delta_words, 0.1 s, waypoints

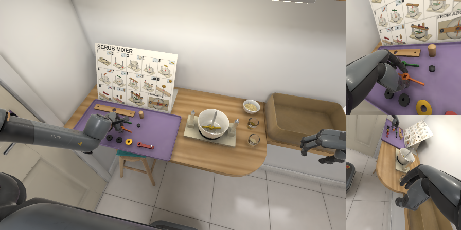R 470 528 233, 1 100 0, -77 1 64, 35, tips 17 21 123, 26 72 125, 6 73 124, -13 41 67. L -247 672 436, 20 98 6, 43 -3 -90, 6, tips 15 -30 123, 25 -61 125, 6 -44 66, -13 -41 58. Base. Head 11 53. Camera 712, 0 80 61, 100 0 0

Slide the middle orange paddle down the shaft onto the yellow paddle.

R right 0 close 1t500500500i500500500m500500500r500500499 L right 37 up 27 away 1 cw 7 close 6t504486496i499514495m500500497r500499498 B500500500 E499500
